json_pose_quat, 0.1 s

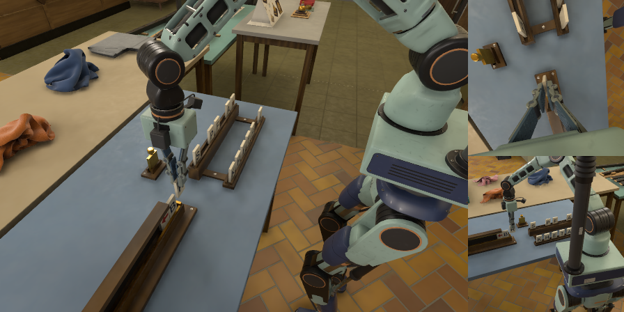R 477 341 131, 0 0 -100, -99 -17 0, 7. Base. Camera 149 693 612, 34 -67 -66, -88 -47 2
{"arm": {"position": [0.477, 0.341, 0.131], "rotation": [0.002, -0.763, 0.646, -0.001], "gripper": 0.007}, "base": [0.000, 0.000, 0.000]}

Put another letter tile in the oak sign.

{"arm": {"position": [0.477, 0.343, 0.130], "gripper": 0.000}}
